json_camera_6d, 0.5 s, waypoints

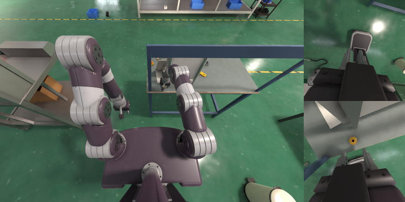R 124 -144 1002, 3 29 96, 99 13 -7, 50. L -189 77 729, 0 48 88, 100 -1 0, 22. Base. Camera 884, 0 -48 -88
{"right": {"position": [0.124, -0.144, 1.002], "rotation": [0.149, -0.948, 0.282, 0.988, 0.133, -0.074], "gripper": 0.050}, "left": {"position": [-0.189, 0.077, 0.729], "rotation": [-0.014, -0.877, 0.481, 1.000, -0.014, 0.003], "gripper": 0.022}, "base": [0.000, 0.000, 0.000]}

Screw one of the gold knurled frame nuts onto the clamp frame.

{"right": {"position": [0.123, -0.145, 1.034], "rotation": [0.174, -0.951, 0.256, 0.984, 0.157, -0.083], "gripper": 0.050}, "left": {"position": [-0.189, 0.077, 0.729], "rotation": [-0.014, -0.876, 0.482, 1.000, -0.015, 0.002], "gripper": 0.022}, "base": [0.000, 0.000, 0.000]}
